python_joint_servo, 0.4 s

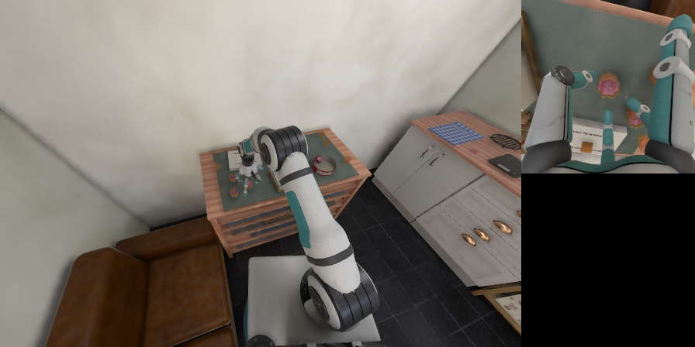R joints -22 55 80 0 45 -40, 643 233 86, 0 0 -100, 47 88 0, 66, tips 0 -41 147, 107 -35 134, 24 33 146, -24 33 147, -110 -35 132. Torso joints 838. Base. Camera 20 186 899, 64 -2 -77, -3 -100 0
arm.servo_j([-0.378, 0.954, 1.402, 0.002, 0.781, -0.701])
arm.gripper.move(0.066)
arm.move_thumb(0.000, -0.041, 0.147)
arm.move_index(0.107, -0.035, 0.134)
arm.move_middle(0.024, 0.033, 0.146)
arm.move_ring(-0.024, 0.033, 0.147)
arm.move_little(-0.110, -0.035, 0.132)
torso.move(0.838)
base.move(0.000, 0.000, 0.000)

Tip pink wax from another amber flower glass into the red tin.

arm.servo_j([-0.380, 0.969, 1.398, 0.004, 0.770, -0.703])
arm.gripper.move(0.058)
arm.move_thumb(0.000, -0.035, 0.147)
arm.move_index(0.113, -0.037, 0.129)
arm.move_middle(0.021, 0.029, 0.147)
arm.move_ring(-0.020, 0.028, 0.147)
arm.move_little(-0.114, -0.036, 0.128)
